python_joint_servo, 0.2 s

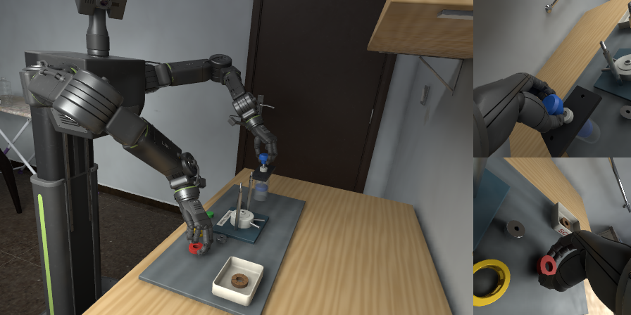R joints 98 31 -132 108 47 -73 117, 511 -184 27, -6 -13 -99, 91 -42 0, 31, tips 14 19 104, 19 63 105, 5 62 105, -8 34 52, -17 33 47. L joints 111 52 -125 110 56 -36 59, 571 184 163, 12 -4 -99, -93 34 -13, 18, tips 13 -23 104, 20 -56 105, 5 -51 105, -8 -36 47, -18 -35 42. Torso joints 760. Base. Camera 803 -818 503, -30 90 -32, 93 34 10
right.servo_j([1.702, 0.539, -2.298, 1.892, 0.821, -1.267, 2.041])
right.gripper.move(0.031)
right.move_thumb(0.014, 0.019, 0.104)
right.move_index(0.019, 0.063, 0.105)
right.move_middle(0.005, 0.062, 0.105)
right.move_ring(-0.008, 0.034, 0.052)
right.move_little(-0.017, 0.033, 0.047)
left.servo_j([1.936, 0.901, -2.178, 1.914, 0.982, -0.635, 1.029])
left.gripper.move(0.018)
left.move_thumb(0.013, -0.023, 0.104)
left.move_index(0.020, -0.056, 0.105)
left.move_middle(0.005, -0.051, 0.105)
left.move_ring(-0.008, -0.036, 0.047)
left.move_little(-0.018, -0.035, 0.042)
torso.move(0.760)
base.move(0.000, 0.000, 0.000)

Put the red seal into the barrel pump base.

right.servo_j([1.785, 0.534, -2.275, 1.964, 0.878, -1.290, 1.996])
right.gripper.move(0.016)
right.move_thumb(0.013, 0.028, 0.102)
right.move_index(0.019, 0.061, 0.105)
right.move_middle(0.005, 0.053, 0.103)
right.move_ring(-0.008, 0.034, 0.050)
right.move_little(-0.017, 0.033, 0.046)
left.servo_j([1.942, 0.903, -2.178, 1.916, 0.989, -0.637, 1.024])
left.gripper.move(0.003)
left.move_thumb(0.015, -0.034, 0.102)
left.move_index(0.019, -0.048, 0.103)
left.move_middle(0.005, -0.048, 0.103)
left.move_ring(-0.009, -0.036, 0.047)
torso.move(0.758)
